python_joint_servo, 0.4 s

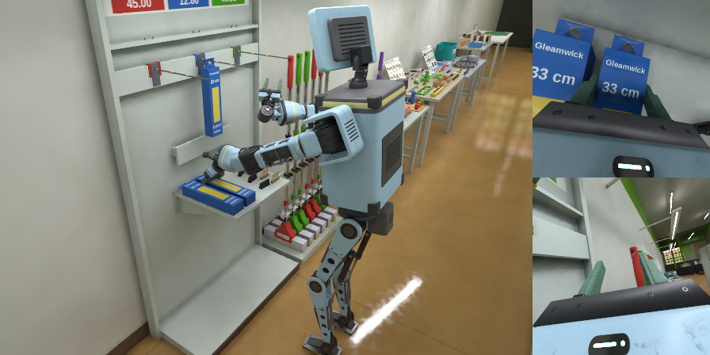R joints 76 18 -74 74 -65 -114 -114, 575 -255 478, 27 -75 60, -94 -34 0, 60. L joints 70 14 -81 45 42 -43 -133, 685 171 41, 60 -1 -80, 0 -100 1, 74. Torso joints 517. Base. Camera -540 1418 961, 51 -73 -46, -82 -57 0
right.servo_j([1.332, 0.310, -1.288, 1.293, -1.137, -1.989, -1.985])
right.gripper.move(0.060)
left.servo_j([1.223, 0.244, -1.419, 0.785, 0.742, -0.750, -2.317])
left.gripper.move(0.074)
torso.move(0.517)
base.move(0.000, 0.000, 0.000)

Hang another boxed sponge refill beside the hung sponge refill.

right.servo_j([1.332, 0.311, -1.288, 1.294, -1.137, -1.990, -1.986])
left.servo_j([1.233, 0.285, -1.418, 0.870, 0.718, -0.784, -2.278])
left.gripper.move(0.071)
